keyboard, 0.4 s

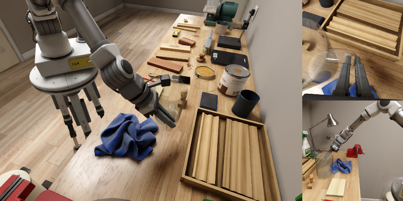R 79 416 334, 64 77 0, -4 4 -100, 9. Camera 508, 2 69 72, 100 -3 0

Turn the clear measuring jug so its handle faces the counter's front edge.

> a24 r2 w3 e15 x9
